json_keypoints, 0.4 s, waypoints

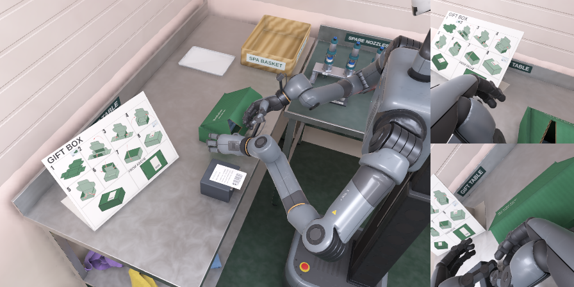R 506 22 175, 21 93 -31, 77 -35 -54, 16, tips 17 30 123, 25 63 125, 6 63 125, -14 63 121. L 579 98 139, 41 -66 -63, -87 -50 -5, 80, tips 16 2 124, 28 -95 125, 6 -95 124, -17 -95 121. Base. Camera 262 949 1099, 26 -62 -74, -93 -38 0
{"right": {"points": [480.8, -89.2, 211.8, 492.5, 28.6, 184.7, 520.3, 15.7, 165.3], "thumb": [17.0, 30.5, 123.5], "index": [25.0, 63.2, 124.7], "middle": [5.6, 63.4, 124.6], "ring": [-14.0, 63.4, 121.0]}, "left": {"points": [529.5, 177.6, 214.4, 535.8, 73.6, 136.7, 622.5, 123.3, 141.6], "thumb": [16.4, 1.9, 123.7], "index": [27.9, -94.6, 125.0], "middle": [5.6, -94.8, 124.3], "ring": [-16.9, -95.0, 121.3]}, "base": [0.0, 0.0, 0.000]}

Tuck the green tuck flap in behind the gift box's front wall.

{"right": {"points": [481.9, -89.6, 210.8, 493.2, 28.3, 184.2, 521.2, 15.6, 164.7], "thumb": [16.9, 30.5, 123.5], "index": [24.9, 63.6, 124.7], "middle": [5.6, 63.6, 123.9], "ring": [-14.0, 64.4, 121.3]}, "left": {"points": [580.8, 188.7, 233.5, 552.6, 89.2, 154.7, 643.8, 126.6, 138.3], "thumb": [16.5, 1.8, 123.7], "index": [28.4, -94.8, 124.9], "middle": [5.6, -95.0, 124.3], "ring": [-16.4, -94.7, 121.2]}}
